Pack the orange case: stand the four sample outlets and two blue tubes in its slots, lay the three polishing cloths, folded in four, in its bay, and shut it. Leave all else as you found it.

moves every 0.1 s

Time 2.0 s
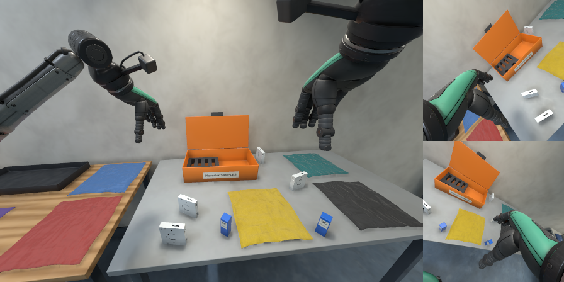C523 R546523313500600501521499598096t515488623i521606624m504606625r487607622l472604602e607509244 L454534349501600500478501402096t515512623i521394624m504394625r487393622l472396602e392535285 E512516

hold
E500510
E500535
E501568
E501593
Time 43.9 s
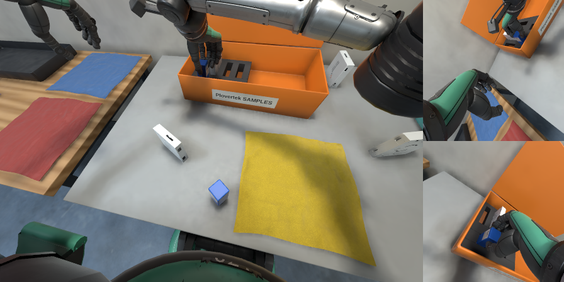C559 R488563356498600504530497595025t515528624i521568625m504569624r488564622l472566609e554521283 L423536336480597516439500420046t514484624i521423625m504423625r488423622l472421609e372523248 E512544

R500505500
R500504500
R500504500
R500505499
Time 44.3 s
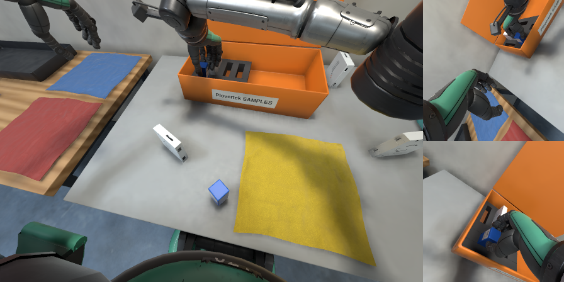C559 R488565356498600504530497595025t515528624i521568625m504569624r488564622l472566609e554522283 L423536336480597516439500420046t514484624i521423625m504423625r488423622l472421609e372523248 E512544

R500505499
R500505500
R500505500
R500505500
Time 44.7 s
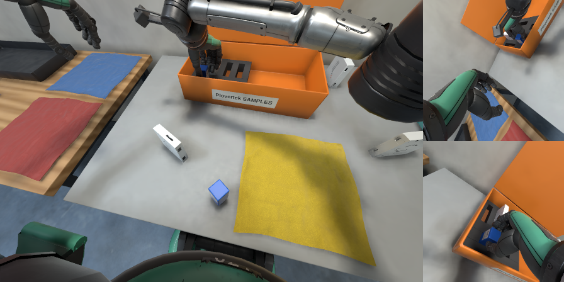C559 R488567356498600504530497595025t515528624i521568625m504569624r488564622l472566609e554523283 L423536336480597516439500420046t514484624i521423625m504423625r488423622l472421609e372523248 E512544

R500505500
R500505500
R500505499
R500505499
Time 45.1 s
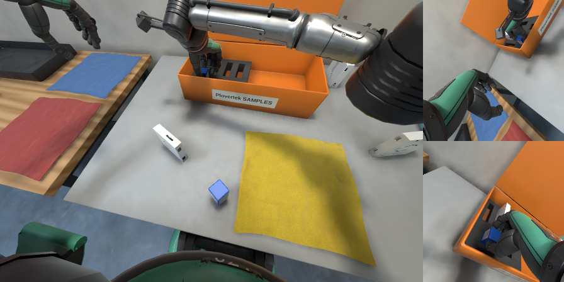C559 R487570356498600504530497595025t515528624i521568625m504569624r488564622l472566609e554524283 L423536336480597516439500420046t514484624i521423625m504423625r488423622l472421609e372523248 E512544

hold
hold
R500500500
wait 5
Rt500509498i499495499m500497499
Rt500502500i500499500m500499500
Rt500499500i500501500m500501500r500501500l500501500
Rt500499500i500502500m500502500r500502500l500502500
Rt500498500i500502500m500502500r500503500l500503500
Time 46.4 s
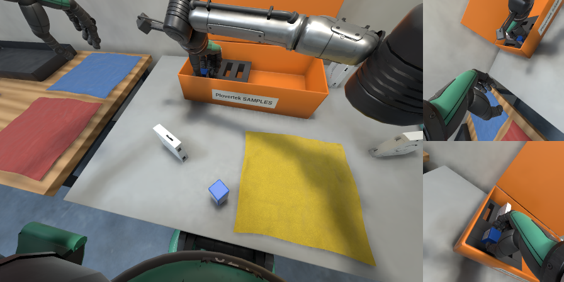C559 R487570356498600504530497595029t515526624i521570625m504570625r488565622l472567609e554525283 L423536336480597516439500420046t514484624i521423625m504423625r488423622l472421609e372523248 E512544

Rt500498500i500503500m500503500r500503500l500503500
Rt500497500r500503500l500503500
Rt500496500m500501500r500507500l500507500
Rt500496500i500501500l500507500
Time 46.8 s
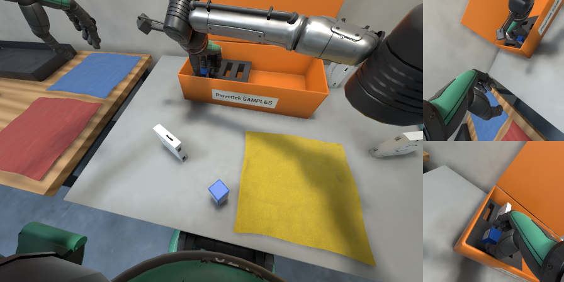C559 R487571356498600504530497595035t515523624i521572625m504573625r488570622l472572609e554525283 L423536336480597516439500420046t514484624i521423625m504423625r488423622l472421609e372523248 E512544

Ri500501500
Rt500498500m500501500
hold
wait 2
R500497500
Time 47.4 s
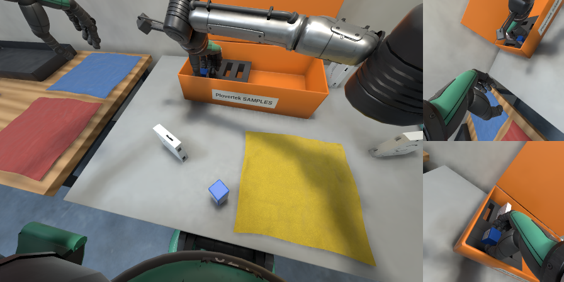C559 R487571356498600504530497595038t515520624i521573625m504574625r488574622l472577609e554525283 L423536336480597516439500420046t514484624i521423625m504423625r488423622l472421609e372523248 E512544

R500493500
R500486500
R501479499
R502471499
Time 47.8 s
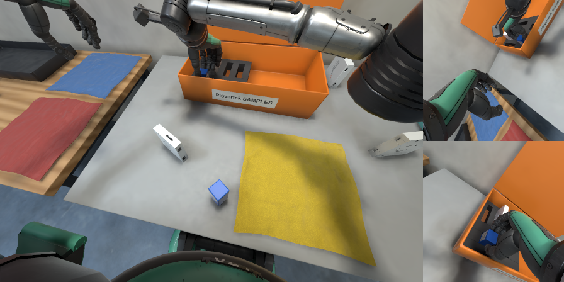C559 R487566356498600504530497595039t515520624i521573625m504574625r488574622l472577609e554523283 L423536336480597516439500420046t514484624i521423625m504423625r488423622l472421609e372523248 E512544

R506465498
R510463497
R516465495e515481496
R516473494e516485496
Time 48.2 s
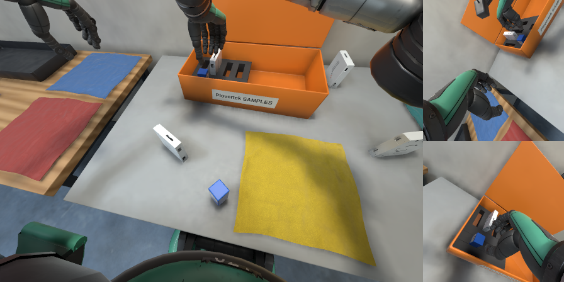C559 R491552355498600504530497595039t515520624i521573625m504574625r488574622l472577609e557516282 L423536336480597516439500420046t514484624i521423625m504423625r488423622l472421609e372523248 E512544

R511485496
hold
hold
R512497498500494498500t500499500i500501500r500501500
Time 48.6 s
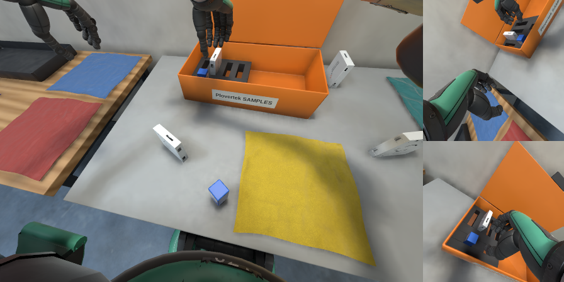C559 R494548354498600504530497595039t515520624i521573625m504574625r488574622l472577609e559514282 L423536336480597516439500420046t514484624i521423625m504423625r488423622l472421609e372523248 E512544

R525494495501487496500m500501500
R535494493502484495500
R536496493501484495500t500499500i500501500r500501500l500501500
R536498494501484495500
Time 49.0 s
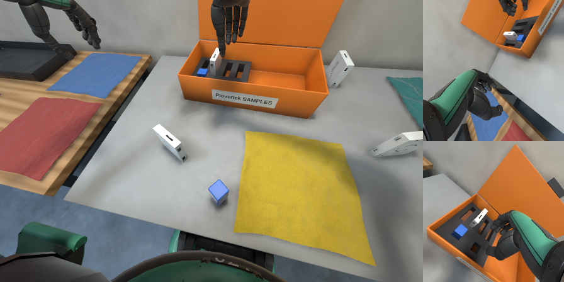C559 R504546352503600506514493599040t515519624i521574625m504575625r488575622l472577609e574515279 L423536336480597516439500420046t514484624i521423625m504423625r488423622l472421609e372523248 E512544

R535498494501484495500e539502485
R535498493501484496500e538502483
R536498493501484496500e535503482
R536498493501484495500e534505480
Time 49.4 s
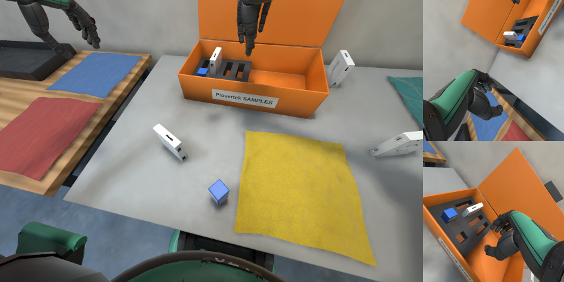C559 R519545349508599509491491599041t515519624i521575625m504575625r488576622l472577609e589516272 L423536336480597516439500420046t514484624i521423625m504423625r488423622l472421609e372523248 E512544

R535498494501484495500t500499500i500501500m500501500r500501500l500501500e531504479
R535498493501484495500
R535498494501484495500
R536499493501484495500
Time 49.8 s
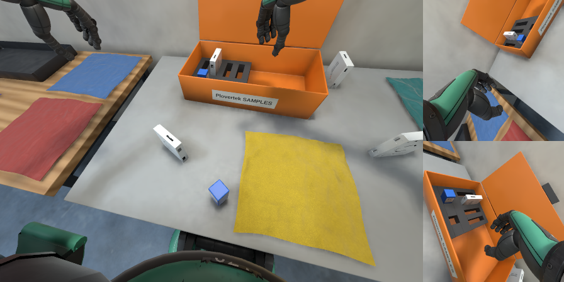C559 R535545347513598514466491593043t515518624i521576625m504576625r488576622l472578609e601519263 L423536336480597516439500420046t514484624i521423625m504423625r488423622l472421609e372523248 E512544

R536498494502485496500t500499500
R536498493502485496500
R535499493501484495500i500501500m500501500l501501500
R535498493501484495500
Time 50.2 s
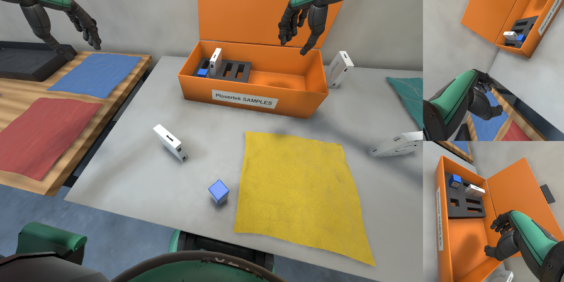C559 R550544344516597520446492584044t515518624i521576625m504576625r488576622l472578609e610522254 L423536336480597516439500420046t514484624i521423625m504423625r488423622l472421609e372523248 E512544

R535498494501484495500
R536498494501484495500e514503479
R536498494501484495500t500499500r500501500e512500480
R536498493502484495500e510503483
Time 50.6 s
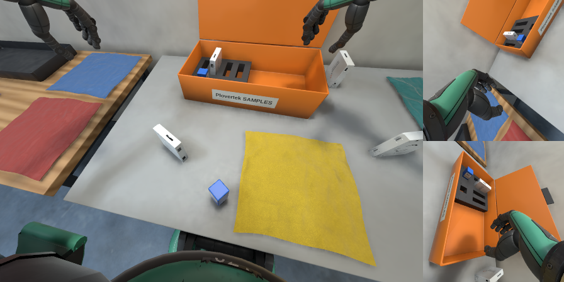C559 R564543342518595526428495569044t515517624i521577625m504577625r488577622l473579609e616523246 L423536336480597516439500420046t514484624i521423625m504423625r488423622l472421609e372523248 E512544

R536497494502484495500l500501500e508504485
R536500495501484495500e506504489
R535500499501484495500
R533504506502485496500
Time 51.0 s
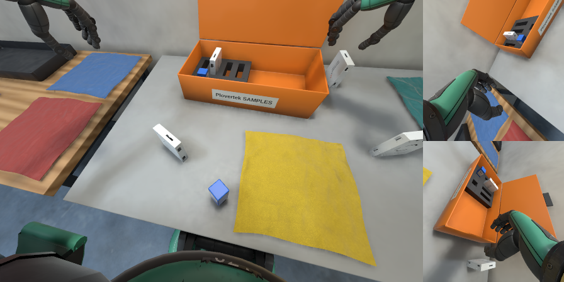C559 R579543340518593532414499552045t515517624i521577625m504577625r488577622l473580609e618524240 L423536336480597516439500420046t514484624i521423625m504423625r488423622l472421609e372523248 E512544

R532507514503486498500
R531511521504487498500
R530512524504488498500
R529512526504488498500
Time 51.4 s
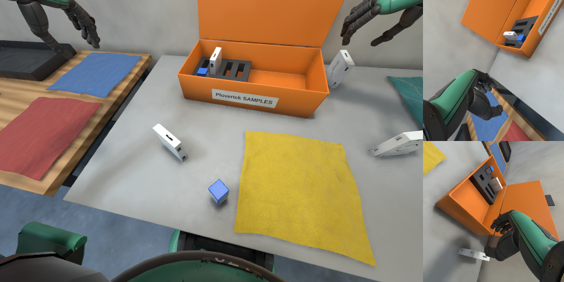C559 R590546347515591538407499537045t515517624i521577625m504577625r488577622l473580609e616527245 L423536336480597516439500420046t514484624i521423625m504423625r488423622l472421609e372523248 E512544

R529512527504488499500
R527514527504488499500
R524517526503490498500
R517518523502494498500
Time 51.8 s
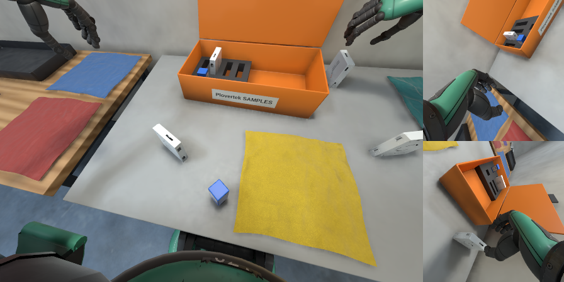C559 R602552359508589545402499519045t515517624i521577625m504577625r488577622l473580609e608528257 L423536336480597516439500420046t514484624i521423625m504423625r488423622l472421609e372523248 E512544

R510518520
R506515514
R503510510
R502505505
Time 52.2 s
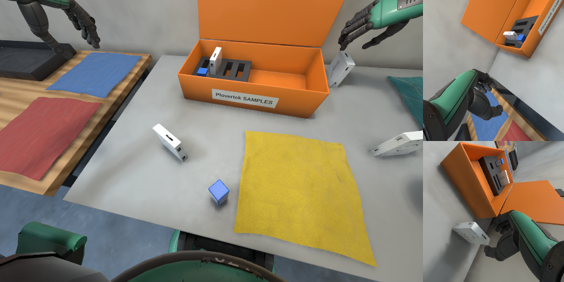C559 R605559365508589546401500517045t515517624i521577625m504577625r488577622l473580609e600528265 L423536336480597516439500420046t514484624i521423625m504423625r488423622l472421609e372523248 E512544

hold
hold
hold
hold
R500502498
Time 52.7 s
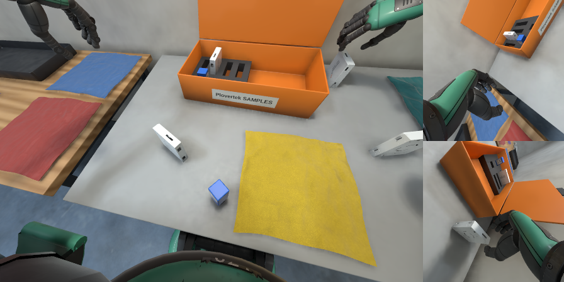C559 R605559366508588546402500517045t515517624i521577625m504577625r488577622l473580609e600528265 L423536336480597516439500420046t514484624i521423625m504423625r488423622l472421609e372523248 E512544

R499504497501500500500
R499508496
R500511496
R500514497500500501500e505504495
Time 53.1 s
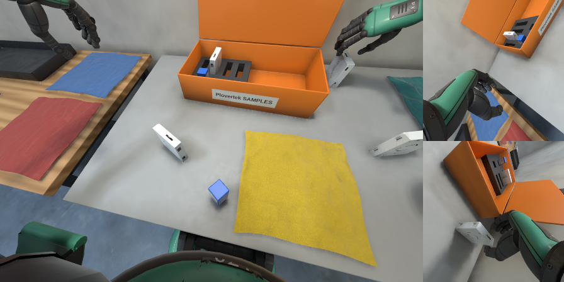C559 R605563364508588547402500517045t515517624i521577625m504577625r488577622l473580609e603530263 L423536336480597516439500420046t514484624i521423625m504423625r488423622l472421609e372523248 E512544

R500515499
R500514500
R500514500
R500510500
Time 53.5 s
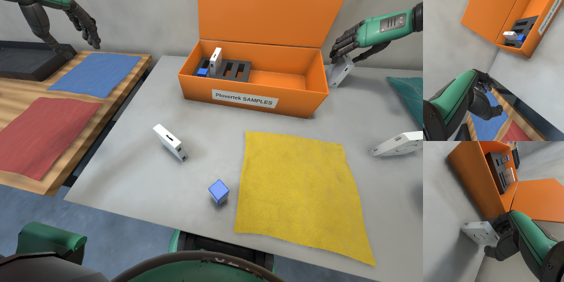C559 R605569365508588547402500517045t515517624i521577625m504577625r488577622l473580609e603532262 L423536336480597516439500420046t514484624i521423625m504423625r488423622l472421609e372523248 E512544

R499508499
hold
hold
hold
Rt500505500i500496500m500496500r500496500l500496500
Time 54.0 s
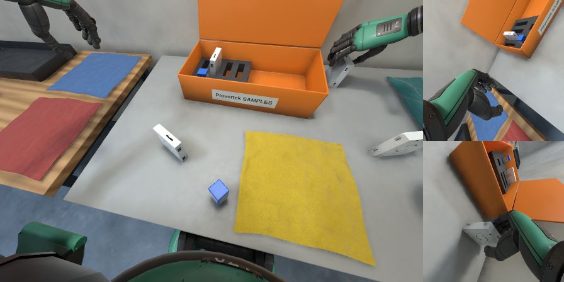C559 R604570364508588547402500517045t515517624i521577625m504577625r488577622l473580609e604533262 L423536336480597516439500420046t514484624i521423625m504423625r488423622l472421609e372523248 E512544

hold
Rt500502500i500499500m500500501r500496500l500496500
Rt501507499i500497500m500499500
Rt501500500i500499500m500500501
